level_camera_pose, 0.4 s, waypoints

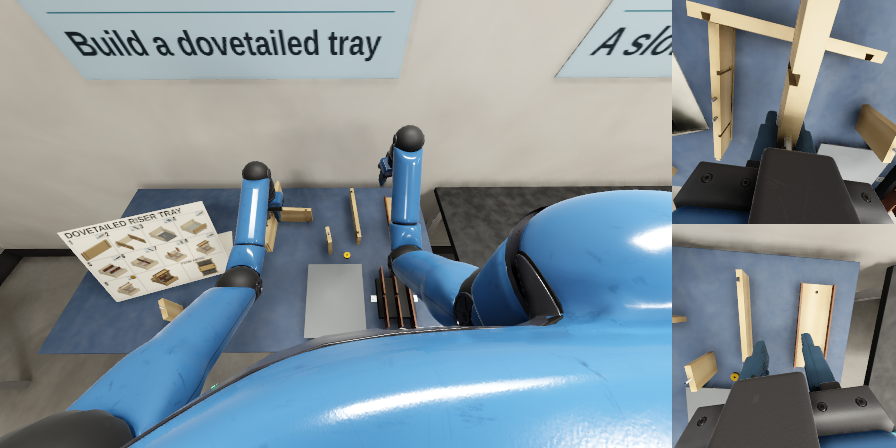R 186 588 562, -1 95 30, 97 -7 25, 42. L -231 695 472, 0 100 0, 100 0 -1, 19. Base. Camera 855, 0 84 54, 100 0 0
R547647391499595530597493525042 L442674368500600500600500499019 B500500500

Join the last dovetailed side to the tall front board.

R546647391 L466684354500600500600500497000
